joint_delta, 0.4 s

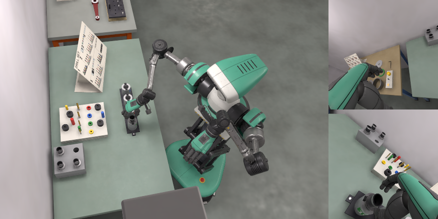R joints 83 91 -87 133 -131 76 -101, 410 -352 145, 0 -1 -100, 87 -50 0, 46, tips 15 16 124, 24 78 126, 6 78 126, -10 40 65, -21 40 58. L joints 119 37 -57 92 81 -115 50, 437 153 539, 0 0 -100, -100 0 0, 96, tips 15 12 123, 21 -106 124, 4 -106 125, -13 -107 122, -28 -104 102. Torso joints 314. Base. Camera 1004 432 1834, -39 -35 -85, -75 66 8

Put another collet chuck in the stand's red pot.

R516421538364541514444501t500500500i500500500m500500500r500500500l500500501 B500500500
